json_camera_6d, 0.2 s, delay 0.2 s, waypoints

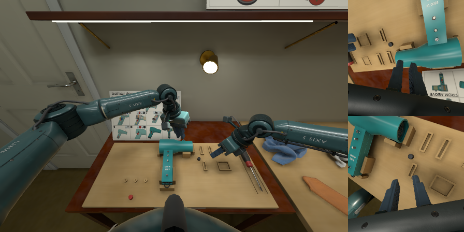R 179 161 498, -43 63 65, 75 -15 65, 26. L 30 87 523, 27 79 56, -85 -8 53, 13. Base. Head 0 38. Camera 1288, 0 -79 -61
{"right": {"position": [0.179, 0.161, 0.498], "rotation": [-0.502, -0.764, 0.405, 0.748, -0.149, 0.647], "gripper": 0.026}, "left": {"position": [0.030, 0.087, 0.523], "rotation": [-0.461, 0.613, -0.642, -0.846, -0.084, 0.527], "gripper": 0.013}, "base": [0.000, 0.000, 0.000], "head": [0.001, 0.662]}

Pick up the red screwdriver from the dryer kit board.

{"right": {"position": [0.279, 0.148, 0.513], "rotation": [-0.281, -0.677, 0.680, 0.936, -0.039, 0.349], "gripper": 0.026}, "left": {"position": [0.000, 0.097, 0.430], "rotation": [-0.734, 0.637, -0.235, -0.506, -0.282, 0.815], "gripper": 0.013}, "base": [0.000, 0.000, 0.000], "head": [0.002, 0.662]}
